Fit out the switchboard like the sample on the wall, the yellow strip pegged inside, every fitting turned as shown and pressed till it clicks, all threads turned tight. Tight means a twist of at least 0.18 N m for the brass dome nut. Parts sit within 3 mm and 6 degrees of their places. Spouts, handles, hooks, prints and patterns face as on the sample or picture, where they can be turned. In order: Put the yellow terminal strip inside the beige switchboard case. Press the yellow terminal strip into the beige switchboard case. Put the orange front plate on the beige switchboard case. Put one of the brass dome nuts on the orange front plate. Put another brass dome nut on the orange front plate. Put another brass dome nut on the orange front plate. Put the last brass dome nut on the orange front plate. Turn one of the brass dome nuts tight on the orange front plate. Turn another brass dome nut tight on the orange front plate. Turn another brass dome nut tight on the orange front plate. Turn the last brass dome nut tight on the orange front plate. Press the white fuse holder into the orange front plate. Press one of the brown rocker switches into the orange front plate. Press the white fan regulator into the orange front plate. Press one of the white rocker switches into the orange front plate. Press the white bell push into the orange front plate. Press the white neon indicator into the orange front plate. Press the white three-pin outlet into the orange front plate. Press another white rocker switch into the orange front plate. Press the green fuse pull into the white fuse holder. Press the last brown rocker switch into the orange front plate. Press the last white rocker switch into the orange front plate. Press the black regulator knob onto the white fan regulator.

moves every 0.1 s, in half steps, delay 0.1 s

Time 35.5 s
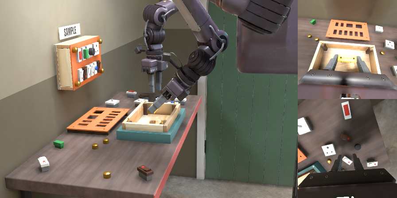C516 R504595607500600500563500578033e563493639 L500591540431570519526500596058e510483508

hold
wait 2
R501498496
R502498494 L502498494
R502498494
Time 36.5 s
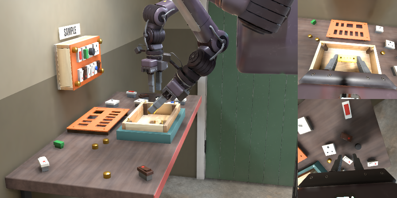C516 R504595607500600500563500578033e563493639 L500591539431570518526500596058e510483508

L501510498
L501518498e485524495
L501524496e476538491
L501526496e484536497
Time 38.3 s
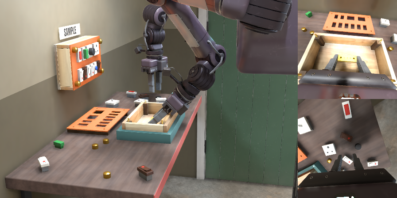C516 R504594607500600499563500578033e563493639 L500602539431570519526500596058e507494511

hold
hold
hold
hold
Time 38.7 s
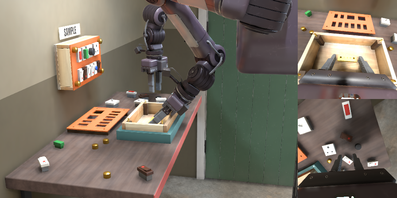C516 R504595607500600499563500578033e563493639 L500603539432571519526500596071e507495511

hold
L501496496498500493500
L501492496495500482500
L499490496491500468500
L501488496487500454500
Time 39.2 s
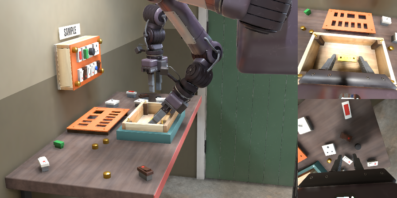C516 R504594607500600499563501578033e563493639 L500602539436575517526500597071e504492506

L503488497487500446500
L504488499488500444500e473480408
L504492499488500444500e482496434
L504496499486500448500
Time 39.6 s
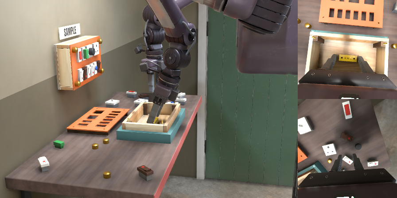C516 R504594606500600500563500578033e563493639 L500600539469595508526500597071e497485484

L502498499491502462500
L502498499495500475460
L503498497497500489460
L503498497499500498460
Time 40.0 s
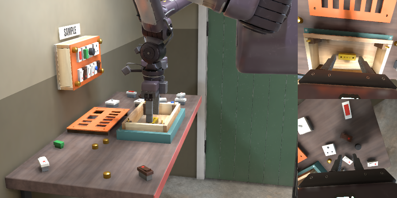C516 R504595607500600499563500578033e563493639 L501599539499600501526500596071e494487478

L503498497500500500466
hold
hold
hold
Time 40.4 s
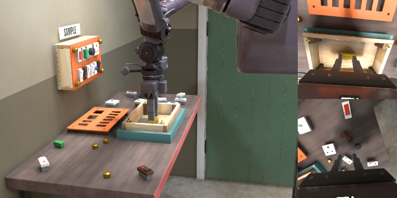C516 R504594607500600499563501578033e563493639 L501599539500600500527500596031e494487478

hold
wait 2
L501502498
L501508498
L501512496
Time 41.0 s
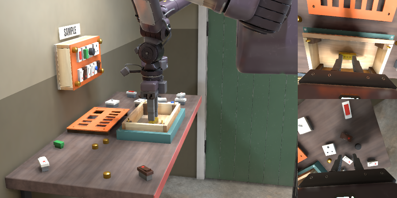C516 R504594607500600499563500578033e563493639 L501600539500600500527500596030e494487478

L501516496
L501518498
L501526498
L501528498
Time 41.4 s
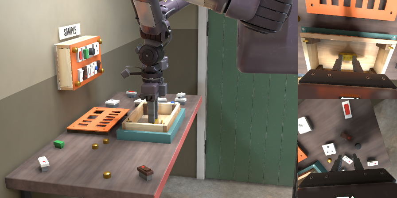C516 R504594606500600500563501578033e563493639 L501601539500600500527500596030e494488479

L501532498
hold
hold
hold
L501516498
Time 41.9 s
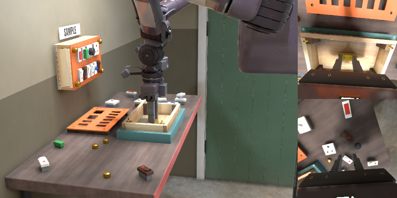C516 R504594606500600500563501578033e562493639 L501601539500600500527500596030e494488479

L501502498
L494490500501500504500
L482474503503500509500
L469454507506500516500e510466495
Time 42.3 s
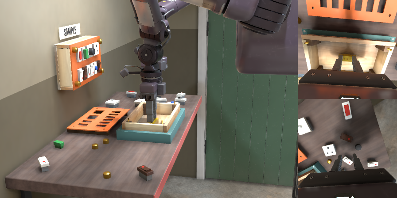C516 R503595607500600499563500578033e563493639 L499600540498600500527501596030e494488479

L453446509506500523489e513460498
L439460515508500528500e511472503
L425478519509500532500
L421494520509500534500
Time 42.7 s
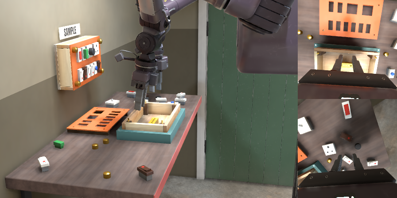C516 R504594607500600500563501578033e563493639 L487591543480598506527500596030e497481478

L423504521509500532500
L433520515508500530500
L444532512507500527500e485548514
L462530507507500519500
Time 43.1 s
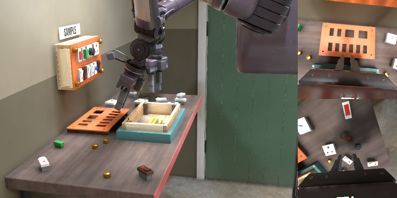C516 R504594607500600499563500578033e563493639 L471593548458590511527501596019e497482481

L479522502505500512500
L492510500
hold
L502500499
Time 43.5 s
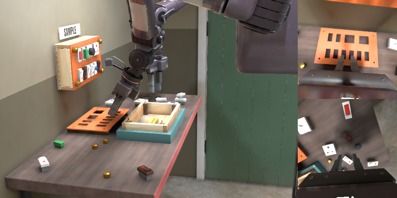C516 R504594607500600500563500578033e563493639 L466597549452587513527500596019e495489483

hold
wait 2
L499502498
L496506499
L494512500
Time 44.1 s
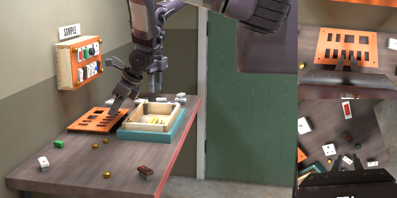C516 R504594607500600499563500578033e563493639 L466598549452587513527500596019e495489483

L491518502e492528498
L489520501e491532495
L490520499500498500500e493530496
L494514498
